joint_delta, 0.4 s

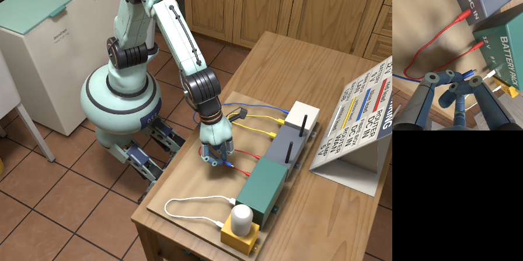R joints 30 12 94 16 49 25, 485 -237 948, 29 -4 -96, 44 -88 17, 9, tips 0 2 137, -18 -10 95, -10 13 138. Torso joints 132. Base. Camera 767 -814 1825, -35 55 -76, 86 51 -3

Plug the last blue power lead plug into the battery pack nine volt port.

R525611393547527361499t500511491i499500500m506489495
